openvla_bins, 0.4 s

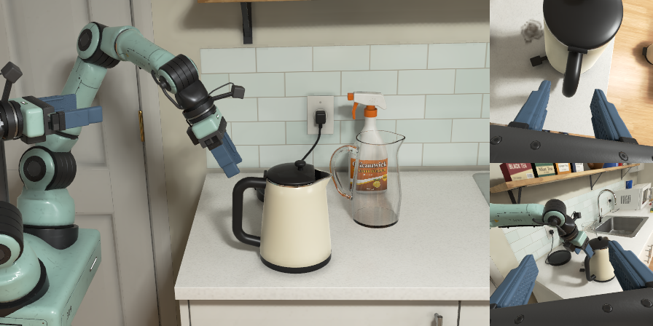R -296 -100 1374, 79 -19 58, 61 27 -75, 94. L -26 3 1601, 49 82 29, -7 37 -93, 54. Camera 1722, -4 -93 -37

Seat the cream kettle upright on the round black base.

128 128 128 128 128 128 255 148 162 140 128 128 128 147
